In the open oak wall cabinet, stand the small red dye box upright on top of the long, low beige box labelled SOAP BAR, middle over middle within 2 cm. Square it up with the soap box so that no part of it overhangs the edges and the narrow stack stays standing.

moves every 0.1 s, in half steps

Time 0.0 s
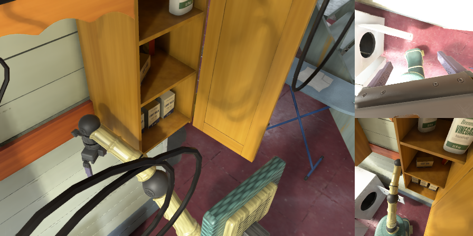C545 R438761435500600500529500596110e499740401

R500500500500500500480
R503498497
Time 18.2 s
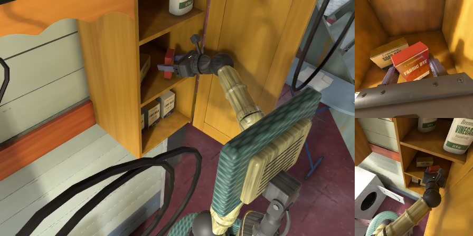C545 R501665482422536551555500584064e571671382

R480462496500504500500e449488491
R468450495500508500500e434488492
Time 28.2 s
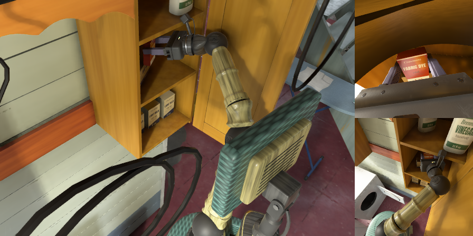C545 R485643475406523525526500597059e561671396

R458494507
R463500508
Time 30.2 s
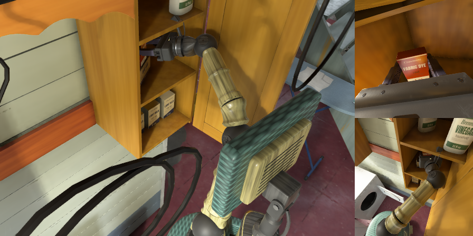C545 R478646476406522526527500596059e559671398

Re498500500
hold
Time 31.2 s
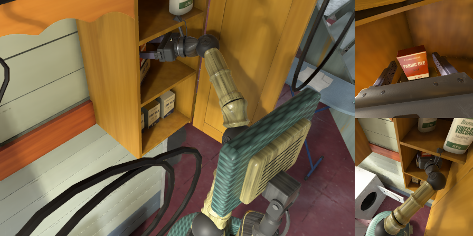C545 R481646475406522526527500596088e559671396

R545494479498504498500
R555494473498506498500e464484441
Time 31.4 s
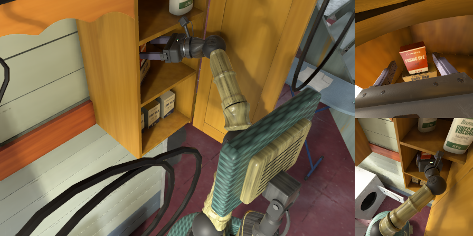C545 R486645473407523528529500596088e559670392

R558494468499508496500e425484433
R561494462499510496500e400490442
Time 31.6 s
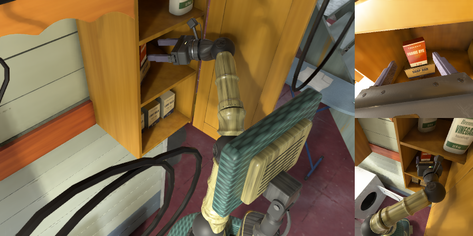C545 R493645469408525531532500595088e551668384

R568496457497510495500e400498460
R573492456497510495500e426502474
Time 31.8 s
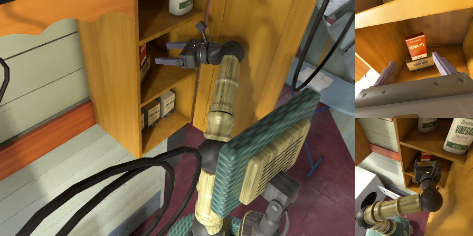C545 R501644464410527535536500593088e540668379

R565494463499510496500e459504483
R549496470499506496500
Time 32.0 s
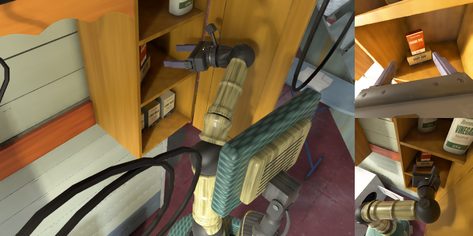C545 R508644461412529538540500592088e534668377

R531496478498504498500
R517498489
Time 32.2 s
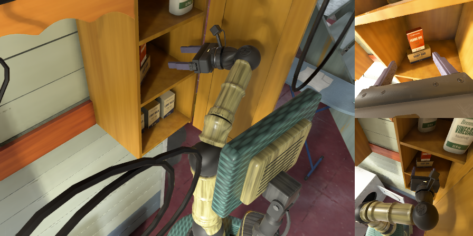C545 R510643459413529539541500591088e533668377

hold
hold
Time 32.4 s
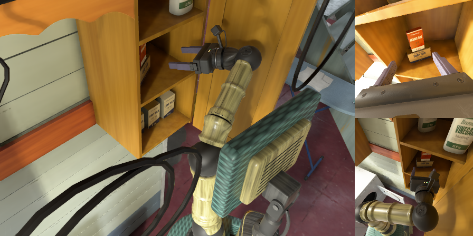C545 R510643458413529539541500591088e533669377

hold
hold
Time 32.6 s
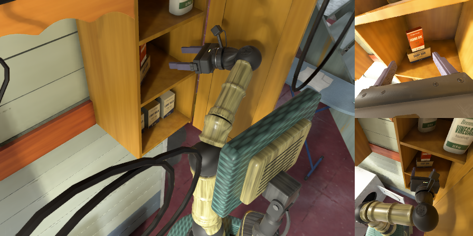C545 R511643458413529539541500591088e533668377

hold
hold
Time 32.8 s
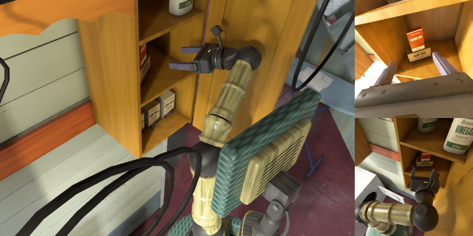C545 R510643458413529539541500591088e533668377

hold
hold
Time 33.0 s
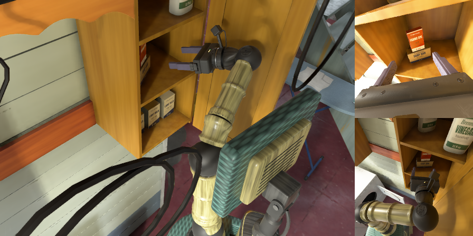C545 R510643458413529539541500591088e533668377

hold
hold
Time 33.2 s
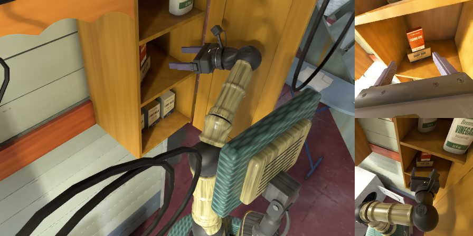C545 R510643458413529539541500591088e533668377

hold
hold
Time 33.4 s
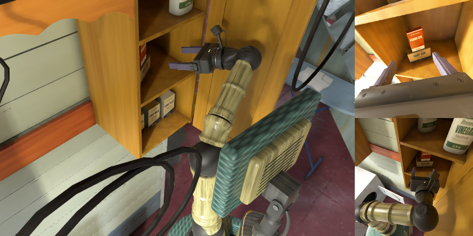C545 R511643458413529539541500591088e533668377

hold
hold
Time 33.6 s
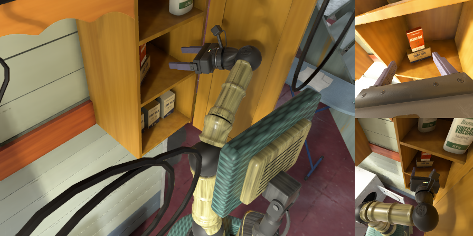C545 R511643458413529539541500591088e533668377

done
